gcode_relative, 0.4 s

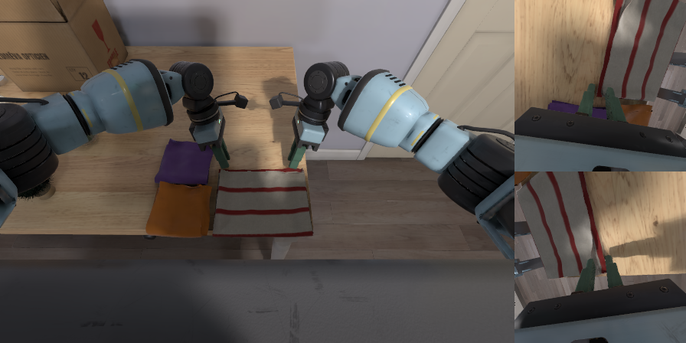R 523 -92 809, -30 23 -93, 95 0 -31, 20. L 524 83 809, -29 -24 -93, -95 0 30, 20. Base. Head 0 58. Camera 165 0 1335, 52 0 -85, 0 -100 0

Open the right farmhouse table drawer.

T1 G91 G1 X3.2 Y-1.8 Z18.6 A-0.1 B-10.5 C0.1 S28.5
T2 G91 G1 X3.1 Y5.5 Z18.8 A0.1 B-10.5 C0.4 S28.0
